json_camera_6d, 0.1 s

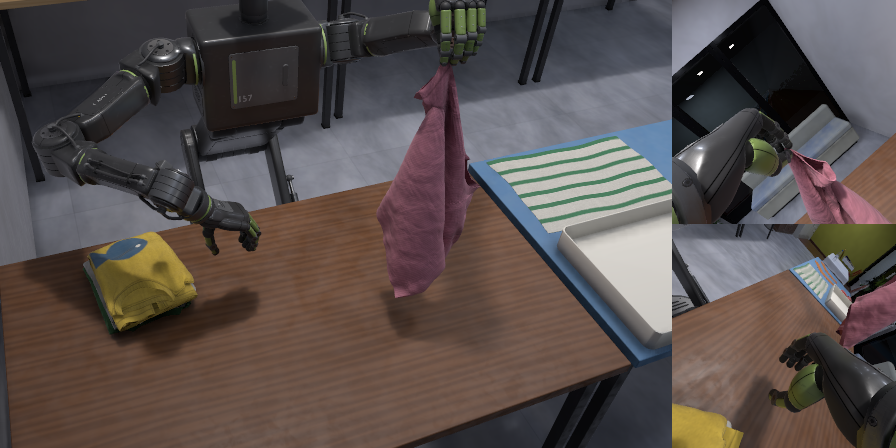R -217 41 1402, -4 73 68, 86 -32 40, 45, tips 15 17 125, 21 77 126, 4 77 125, -13 78 121, -27 79 109. L 178 -271 1121, 1 97 23, -13 -23 97, 0, tips 15 -43 122, 21 -56 125, 4 -55 124, -12 -52 121, -28 -54 110. Base. Camera 1138, 6 -73 -68
{"right": {"position": [-0.217, 0.041, 1.402], "rotation": [-0.513, -0.598, 0.615, 0.857, -0.322, 0.402], "gripper": 0.045, "thumb": [0.015, 0.017, 0.125], "index": [0.021, 0.077, 0.126], "middle": [0.004, 0.077, 0.125], "ring": [-0.013, 0.078, 0.121], "little": [-0.027, 0.079, 0.109]}, "left": {"position": [0.178, -0.271, 1.121], "rotation": [-0.992, 0.038, -0.121, -0.127, -0.226, 0.966], "gripper": 0.000, "thumb": [0.015, -0.043, 0.122], "index": [0.021, -0.056, 0.125], "middle": [0.004, -0.055, 0.124], "ring": [-0.012, -0.052, 0.121], "little": [-0.028, -0.054, 0.110]}, "base": [0.000, 0.000, 0.000]}

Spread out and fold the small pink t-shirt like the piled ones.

{"right": {"position": [-0.217, 0.041, 1.402], "rotation": [-0.513, -0.599, 0.615, 0.857, -0.322, 0.402], "gripper": 0.045, "thumb": [0.015, 0.016, 0.125], "index": [0.021, 0.078, 0.126], "middle": [0.004, 0.077, 0.125], "ring": [-0.013, 0.079, 0.121], "little": [-0.027, 0.080, 0.109]}, "left": {"position": [0.179, -0.271, 1.121], "rotation": [-0.992, 0.038, -0.121, -0.127, -0.226, 0.966], "gripper": 0.000, "thumb": [0.016, -0.047, 0.120], "index": [0.021, -0.052, 0.123], "middle": [0.004, -0.054, 0.124], "ring": [-0.012, -0.053, 0.121], "little": [-0.028, -0.054, 0.110]}, "base": [0.000, 0.000, 0.000]}
